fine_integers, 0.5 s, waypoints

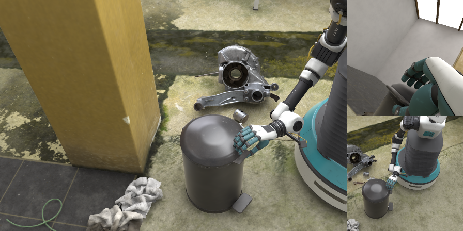R 503 -261 365, 82 -23 -53, 51 -14 85, 46, tips 15 16 124, 21 78 125, 4 77 125, -13 78 122, -27 80 109. Camera 1152 204 1441, -41 -54 -74, -73 68 -9
50276,-26129,36459,17754,13439,7424,4588,1462,1650,12431,2105,7777,12522,422,7699,12508,-1273,7842,12175,-2738,8039,10898

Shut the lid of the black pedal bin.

44072,-24940,39092,18430,15124,6861,7504,1462,159,12430,2105,9166,12521,422,9178,12507,-1273,9230,12174,-2737,9418,10797
